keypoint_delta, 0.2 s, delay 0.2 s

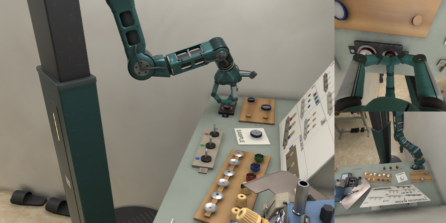R 211 501 1120, 2 100 0, -66 2 -75, 0, tips 0 -7 135, 6 4 136, -7 4 136. Base. Camera 534, -2 42 91, 100 4 0

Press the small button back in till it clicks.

R500516501495500499495499499t500504498i493496496m507496496 B500500500
